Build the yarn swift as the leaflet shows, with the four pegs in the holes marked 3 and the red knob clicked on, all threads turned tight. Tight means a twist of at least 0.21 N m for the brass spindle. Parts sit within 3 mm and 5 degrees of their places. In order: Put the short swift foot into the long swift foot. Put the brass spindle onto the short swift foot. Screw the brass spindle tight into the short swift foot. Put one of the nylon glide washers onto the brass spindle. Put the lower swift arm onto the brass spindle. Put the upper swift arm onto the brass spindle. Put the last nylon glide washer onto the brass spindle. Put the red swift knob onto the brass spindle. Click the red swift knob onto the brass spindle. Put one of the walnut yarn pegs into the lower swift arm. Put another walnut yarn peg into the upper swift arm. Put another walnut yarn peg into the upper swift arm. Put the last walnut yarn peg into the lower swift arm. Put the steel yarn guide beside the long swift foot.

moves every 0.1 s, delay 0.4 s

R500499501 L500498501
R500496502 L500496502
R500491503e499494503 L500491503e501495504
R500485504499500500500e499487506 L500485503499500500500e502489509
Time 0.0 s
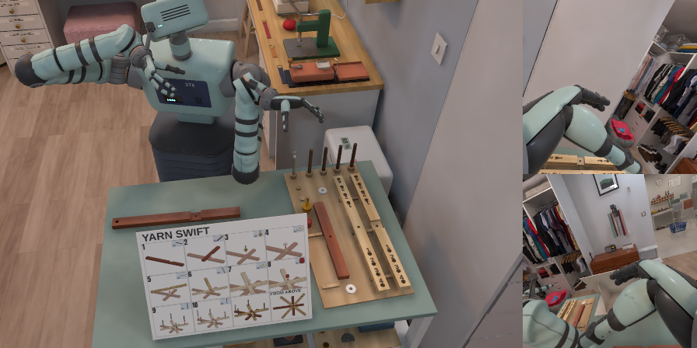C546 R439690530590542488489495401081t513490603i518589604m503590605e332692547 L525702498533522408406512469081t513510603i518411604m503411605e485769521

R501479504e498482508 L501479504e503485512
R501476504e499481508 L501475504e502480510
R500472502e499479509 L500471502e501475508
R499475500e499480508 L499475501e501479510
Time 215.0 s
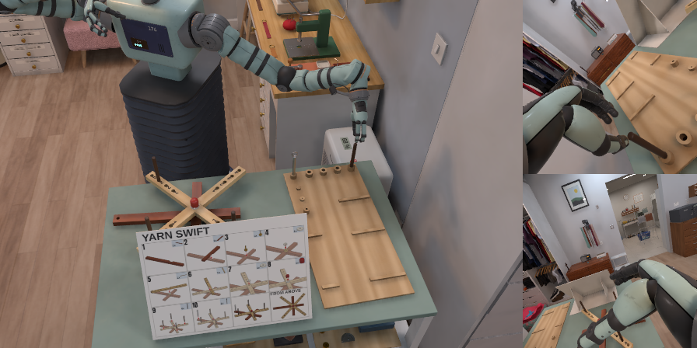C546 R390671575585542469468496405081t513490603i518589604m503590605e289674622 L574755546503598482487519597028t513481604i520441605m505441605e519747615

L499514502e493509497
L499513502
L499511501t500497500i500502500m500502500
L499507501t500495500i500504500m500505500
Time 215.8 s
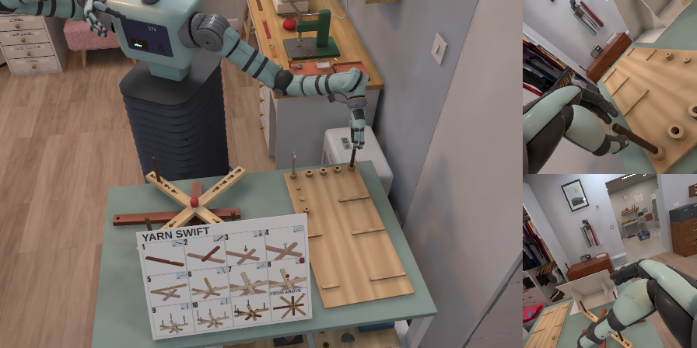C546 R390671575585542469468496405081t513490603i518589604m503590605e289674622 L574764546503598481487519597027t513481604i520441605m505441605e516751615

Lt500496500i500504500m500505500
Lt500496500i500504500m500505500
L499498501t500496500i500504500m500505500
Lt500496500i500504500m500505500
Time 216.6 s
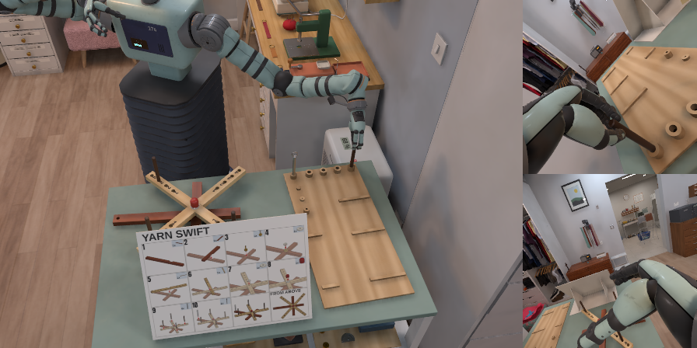C546 R390671575585542469468496405081t513490603i518589604m503590605e289674622 L574765546503598481487519597008t513471604i520450605m505453605e516752615

L499485502t500493498m500501499
L499483502i499505499m500502499
L499484501i499505498
L499489501
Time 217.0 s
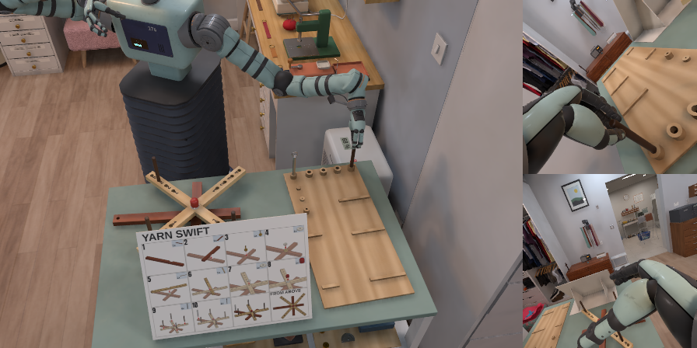C546 R390671575585542469468496405081t513490603i518589604m503590605e289674622 L574764546503598481487519597006t513471604i520451605m505455605e516751615

Lt501494498i499505498m500503499
Lt501493498
Lm500502499
L498497501
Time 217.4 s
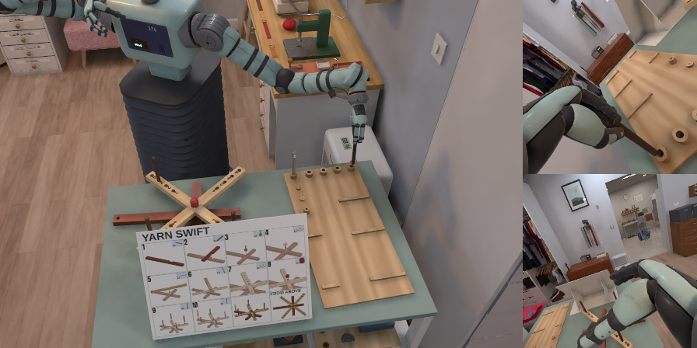C546 R390671575585542469468496405081t513490603i518589604m503590605e289674622 L574758546503598481487519597004t513469604i520451606m505455605e518749615

L492493498
L484488494t501492498i499505498
L472485489500501500500i499506498m500502499
L463483485500502501500
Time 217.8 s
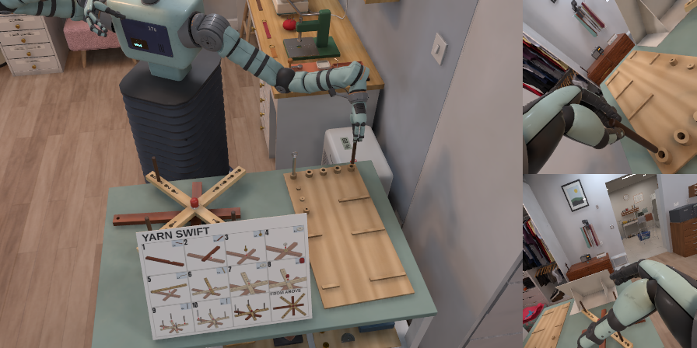C546 R390671575585542469468496405081t513490603i518589604m503590605e289674622 L574757546503598481487519597004t513470604i520451605m505456605e518748615

L458483482500504501500t502492497e494506493
L455485481500506501500i498507498
L454485481500507502500
L454485481500507502500
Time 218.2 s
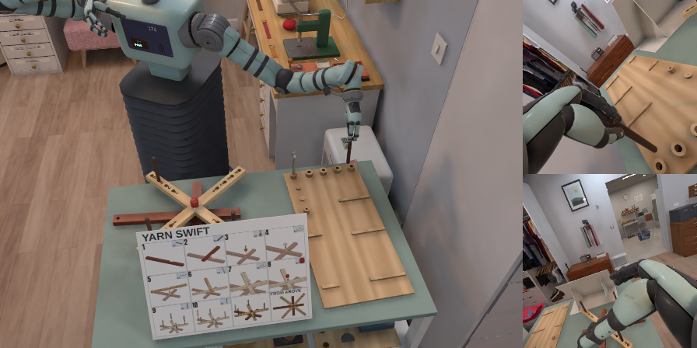C546 R390671575585542469468496405081t513490603i518589604m503590605e289674622 L567753543503598481488519597003t513469604i521451605m505456604e517750615

L453485483500507501500
L451486485500507502500e497500490
L450488487500507502500e496501490
L450490490500507502500e497500492
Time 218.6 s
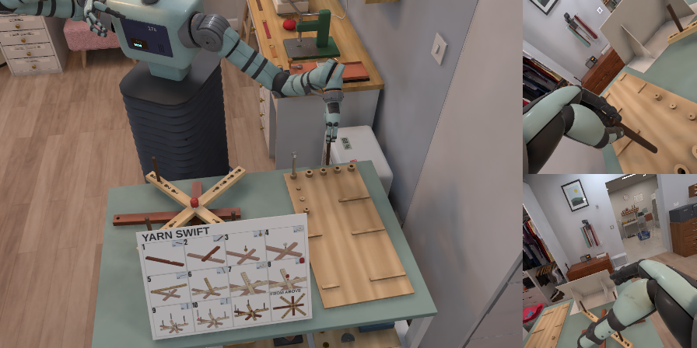C546 R389671575585542469468496405081t513490603i518589604m503590605e289674622 L548747534500598481494519598003t513469604i521451605m505456604e515752613

L449494495500506502500e497502496
L448498499500506501500e495505498
L448502501e493508498
L448505502e492510498
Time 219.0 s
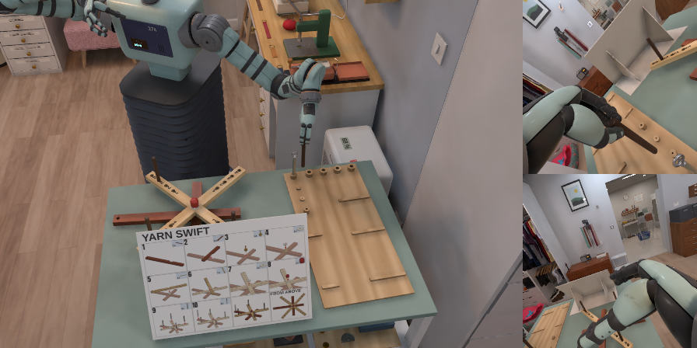C546 R390671575585542469468496405081t513490603i518589604m503590605e289674622 L527742527498598482504518598003t513469604i521451606m505456604e515751609

L448508503e492510498
L449510504e491510497
L453510504e490510496
L458510504e489510494
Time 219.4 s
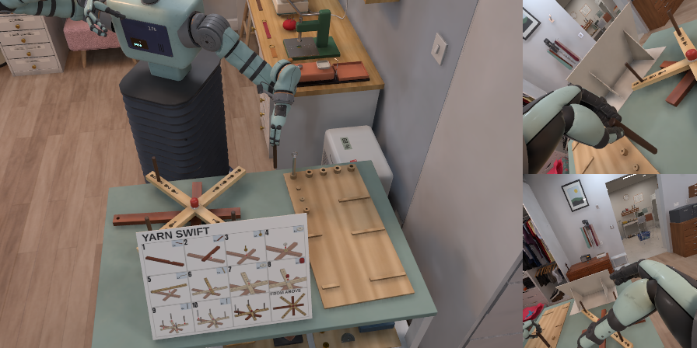C546 R390671575585542469468496405081t513490603i518589604m503590605e289674622 L505742525496598483511518598003t513469604i521451606m505456604e513753608

L469510503e490509496
L480509503
L490504502
hold
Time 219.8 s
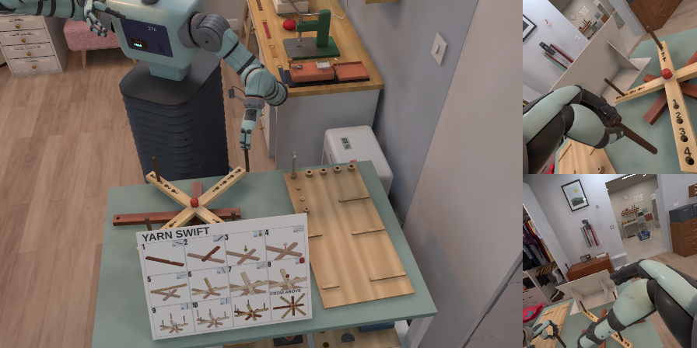C546 R389671575585542469468496405081t513490603i518589604m503590605e289674622 L483747526495598483511518598003t513469604i521451606m505456604e509757606

hold
Li498508497m500501500
hold
L498500503
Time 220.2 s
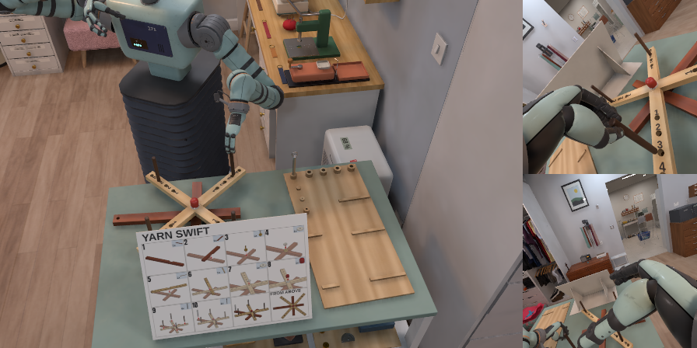C546 R389671575585542469468496405081t513490603i518589604m503590605e289674622 L473751526495598483511518598003t513469604i521451606m505456604e506760606

L497502504
L497502504
L498502503
L499502502
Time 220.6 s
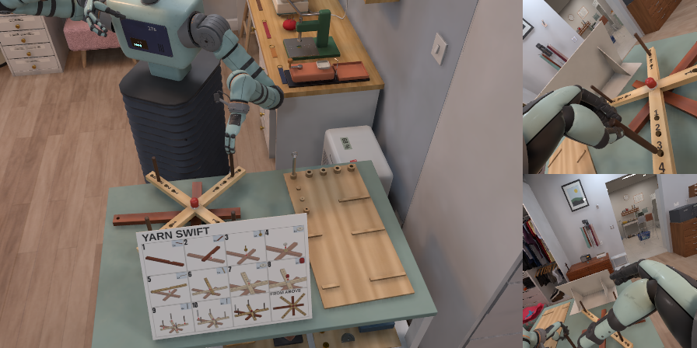C546 R390671575585542469468496405081t513490603i518589604m503590605e289674622 L473751526495598483511518598003t513469604i520451605m505456605e506760606

L499502501
L499502501
L499502501
L500501502
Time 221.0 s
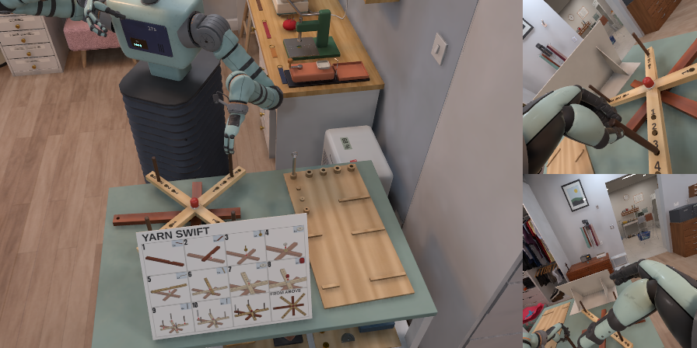C546 R389671575585542469468496405081t513490603i518589604m503590605e289674622 L473753527495598483511518598003t513469604i520451605m505457605e505761607

L500500502
hold
hold
hold
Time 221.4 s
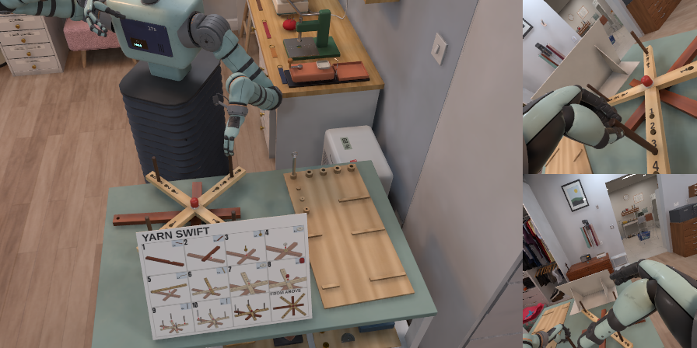C546 R390671575585542469468496405081t513490603i518589604m503590605e289674622 L472755527495598483511518598003t513469604i520451605m505457605e504762608

L499496501
L499493501
L500492501m500500501
L500492501
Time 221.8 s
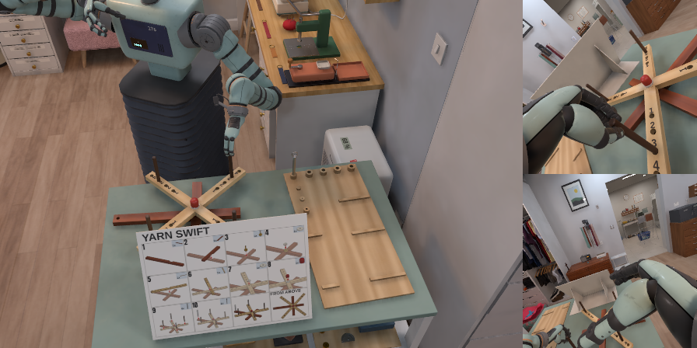C546 R390671575585542469468496405081t513490603i518589604m503590605e289674622 L472755527495598483511518598003t513469604i520451605m505457605e504762608

L500494502
L499495502
hold
hold
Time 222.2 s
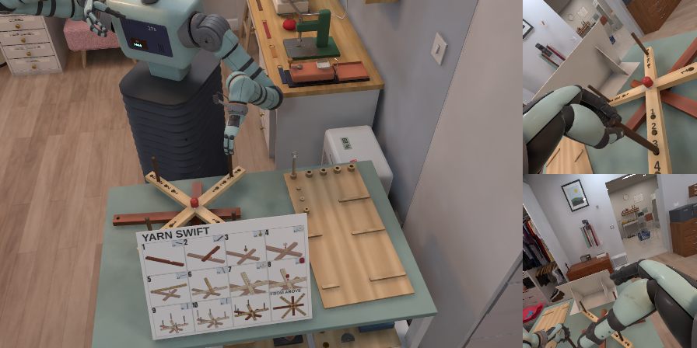C546 R390671575585542469468496405081t513490603i518589604m503590605e289674622 L472753527495598483511518598003t513469604i520451605m505456605e505761607

hold
L500499502499501499500
L501500502498501497500
L501500502498500497500
hold
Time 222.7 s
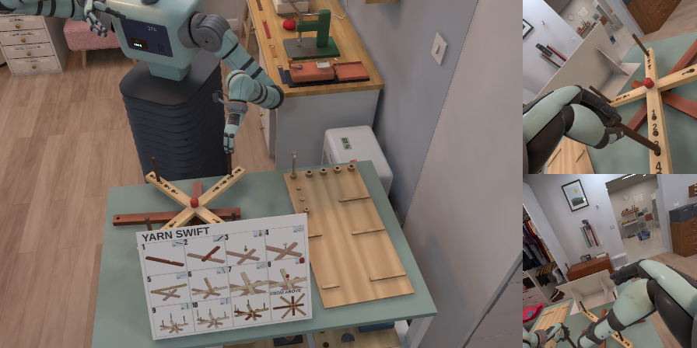C546 R390671575585542469468496405081t513490603i518589604m503590605e289674622 L472752527495598483511518598003t513469604i520451605m505456606e506760606

hold
hold
hold
L500499499499500499500
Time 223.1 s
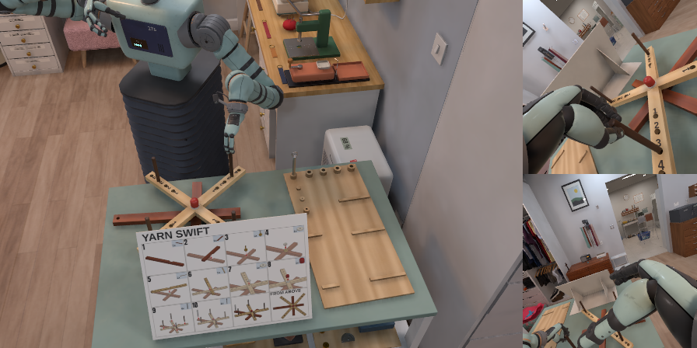C546 R390671575585542469468496405081t513490603i518589604m503590605e289674622 L473752528498598481512519597003t513469604i520451605m505456606e506761607

L500500499
L500500500
L500500501
L500500501
L499501501e495505501
L499502502e495505501
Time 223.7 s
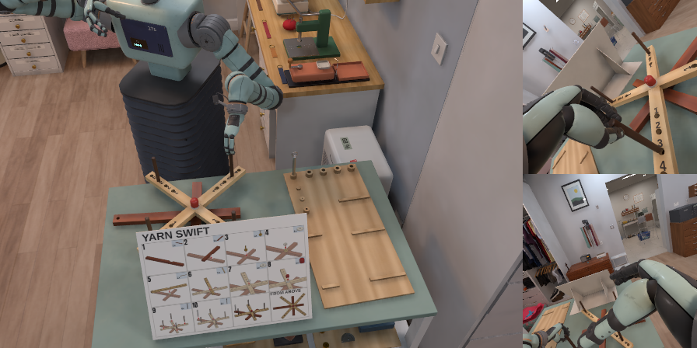C546 R390671575585542469468496405081t513490603i518589604m503590605e289674622 L473753527499598480512520597003t513469604i520451605m505456606e505761607

L500501502
Lt503492498m500501499
hold
hold
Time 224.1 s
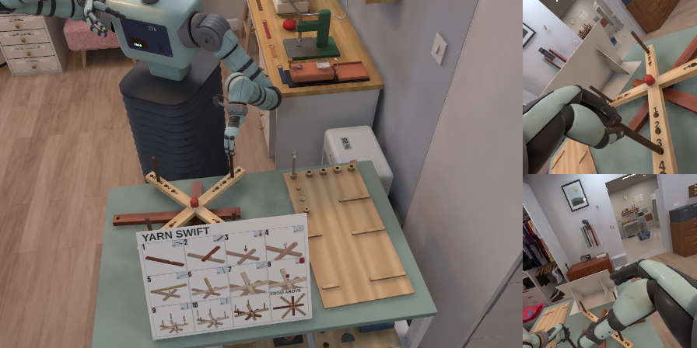C546 R390671575585542469468496405081t513490603i518589604m503590605e289674622 L473754527498598480512520597003t513469604i520451605m505456606e504762608

L499496501t502495499i498506498m500499500
L499493501
L499492501
L500492501t501494498i499506498
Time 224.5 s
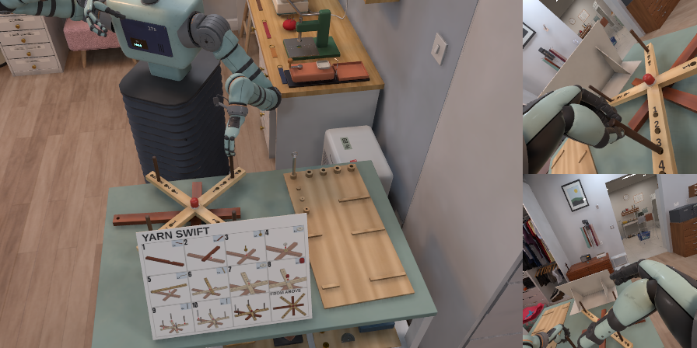C546 R390671575585542469468496405081t513490603i518589604m503590605e289674622 L473755527498598480512520597003t514469604i520451605m505457605e504763608

L500494501
L500495502
hold
hold
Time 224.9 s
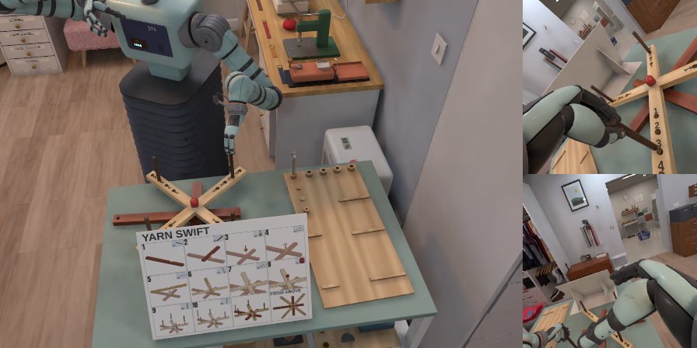C546 R389671575585542469468496405081t513490603i518589604m503590605e289674622 L473753527498598480512520597004t514470605i520451605m505456605e505762607

L499498501
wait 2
L499499502502501501500
L499500502503501501500
L500500501503500501500
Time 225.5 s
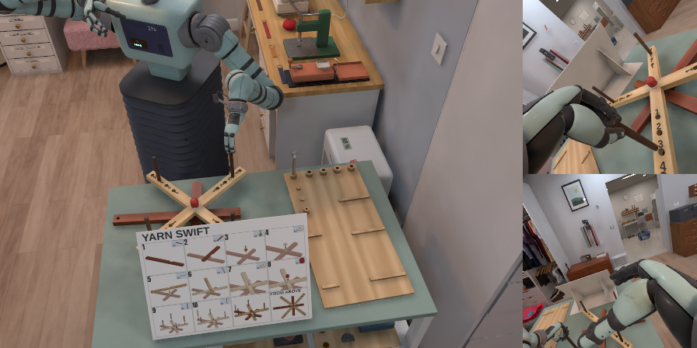C546 R390671575585542469468496405081t513490603i518589604m503590605e289674622 L473751527498598480512520597004t514470604i520451605m505456605e505761606

hold
hold
L499498502
L499499503
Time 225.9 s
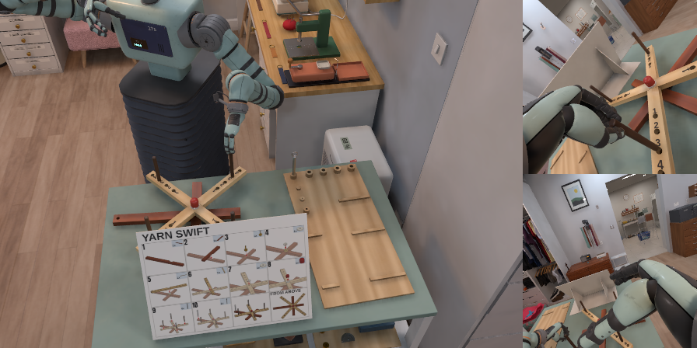C546 R390671575585542469468496405081t513490603i518589604m503590605e289674622 L473752527497599483513517598004t514470604i520451605m505456605e506760606

L499500504
L500501503
L500502502
L499502502
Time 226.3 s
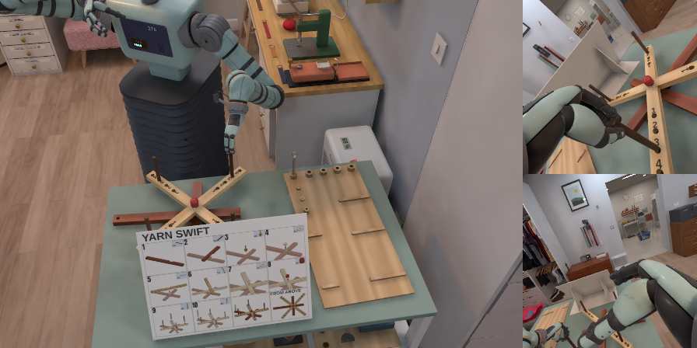C546 R390671575585542469468496405081t513490603i518589604m503590605e289674622 L473752527497599484513516598004t514470604i520451605m505456605e506759606

L499502501
L500502501
L500501501
L500500501
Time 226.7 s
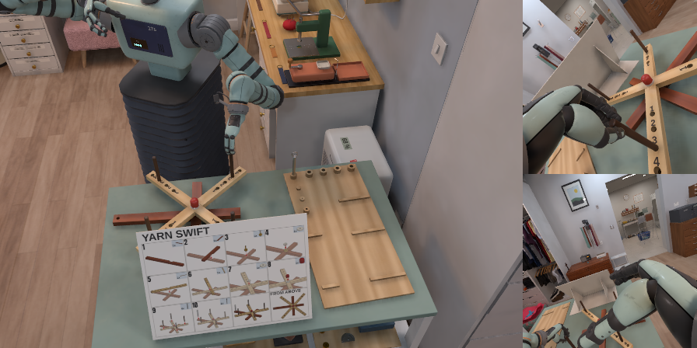C546 R390671575585542469468496405081t513490603i518589604m503590605e289674622 L473754528497599484513516598004t514470604i520451605m505456605e506760607

hold
hold
Lt500494498
hold
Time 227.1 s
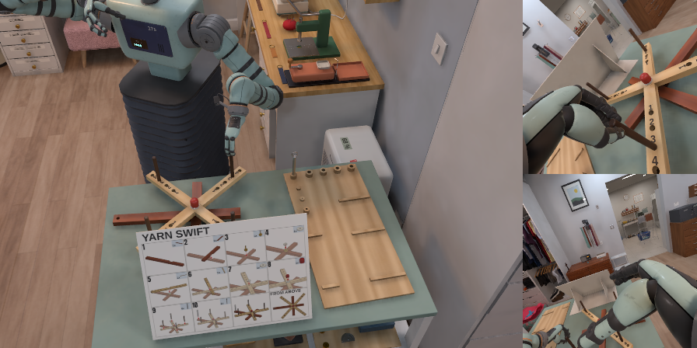C546 R390671575585542469468496405081t513490603i518589604m503590605e289674622 L473755528497599484513516598004t514470604i520451605m505456605e505761608

L499500501501500500500
L500503500502500500500
L500503500
L500501500t501496499i499504499
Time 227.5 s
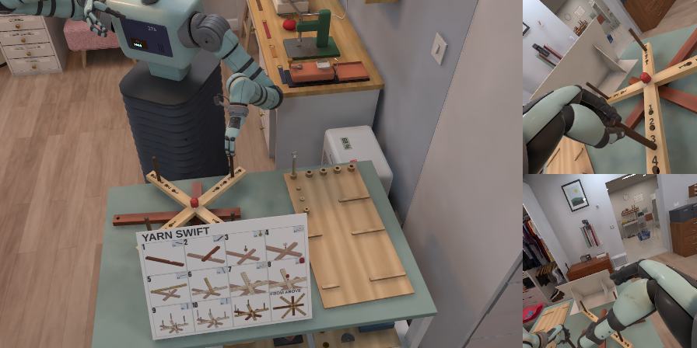C546 R390671575585542469468496405081t513490603i518589604m503590605e289674622 L473755528497599484513516598004t513470604i520451605m505456605e505761608

Lt500499500i500501500
Lt500501500i500499500m500499500
L499498502500500500500t500501500i500499500m500498500
Lt500502500i500498500m500497500
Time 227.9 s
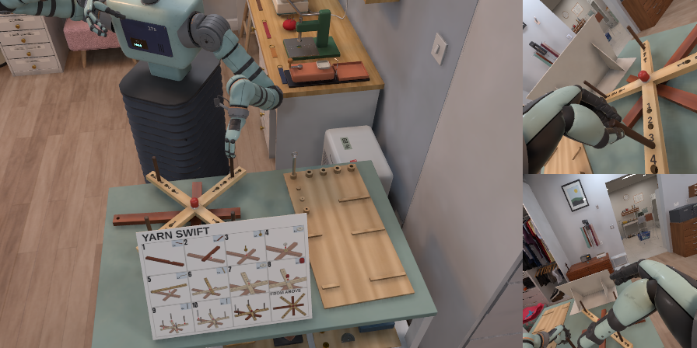C546 R390671575585542469468496405081t513490603i518589604m503590605e289674622 L473757527497599486513514598004t513470604i520451605m505456605e505761608

Lt500503500i500498500m500497500
Lt500506500i500495500m500493500
Lt500507500i500493500m500489500
hold
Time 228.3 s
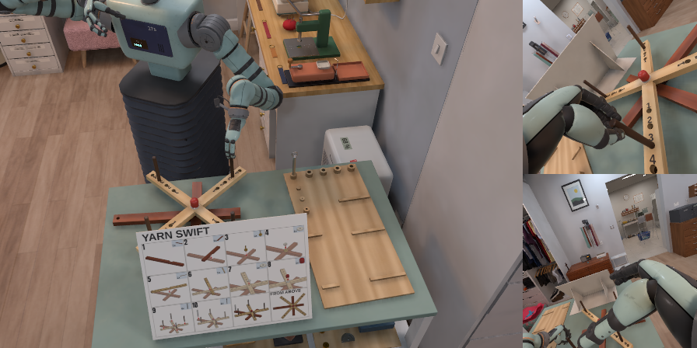C546 R390671575585542469468496405081t513490603i518589604m503590605e289674622 L473757527497599486513514598007t513471604i520449606m505455605e505761608

hold
hold
hold
hold
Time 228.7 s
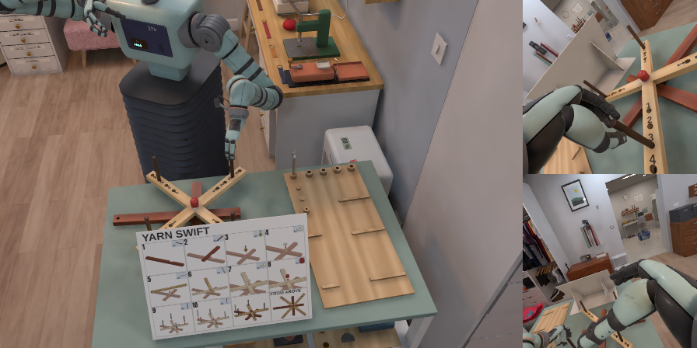C546 R390671575585542469468496405081t513490603i518589604m503590605e289674622 L473757527497599486513514598020t513477605i520444606m505446605e505761608

L499495502
L499490503e501497496
L500481503499500500500e504492492
L501474502t500501500m500499500e510485488
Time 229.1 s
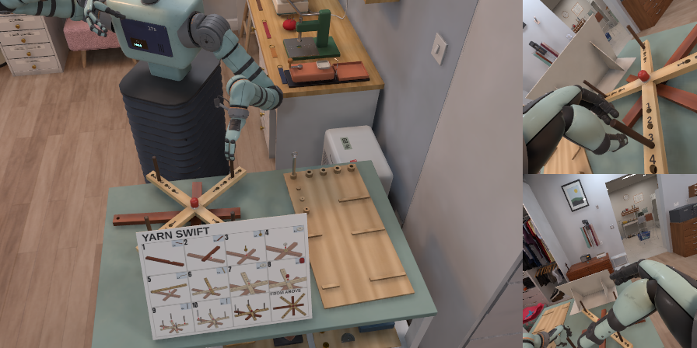C546 R390671575585542469468496405081t513490603i518589604m503590605e289674622 L473757527497599486513514598025t513479604i520442606m505442605e505761608

L507470503e514480489
L516470504499498500500
L531480507499495500500
L544492511499493499500e506502519
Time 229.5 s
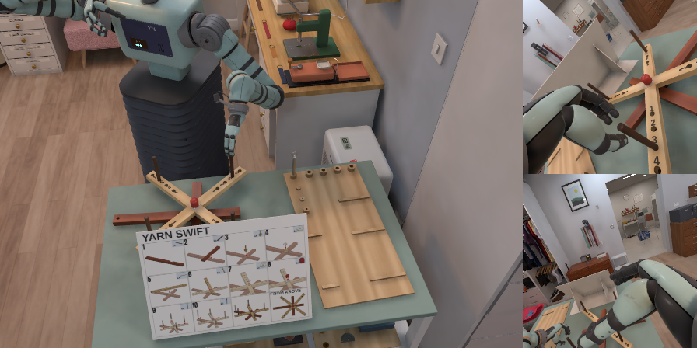C546 R390671575585542469468496405081t513490603i518589604m503590605e289674622 L473751528497599485513515598025t513479604i520442606m505442605e506760606

L550499512499491499500e501510522
L552504512499490499500e498512522
L552510511499490499500e495513520
L551514510499491499500e493514517
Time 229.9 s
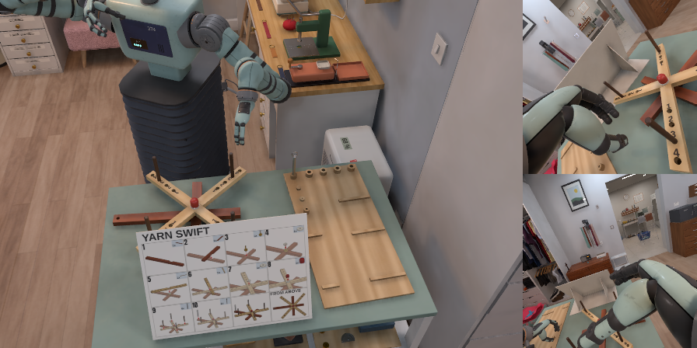C546 R389671575585542469468496405081t513490603i518589604m503590605e289674622 L484742530497599484508516598026t512480604i520442606m505441605e512752605

L548517509499491499500e491514513
L542519507499491499500e489514510
L530518505500493498500e489512506
L518515504500496498500
